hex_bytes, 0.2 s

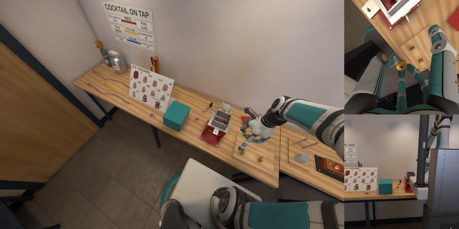R 412 578 245, 1 100 -1, 88 -1 -47, 19, tips 0 -17 145, 89 -29 145, 10 15 146, -10 14 146, -89 -29 145. Base. Camera 840, 0 83 55, 100 0 0

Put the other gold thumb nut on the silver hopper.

7E45358067FA7FC877F94800800800800800800800800800800800800800800800800800800
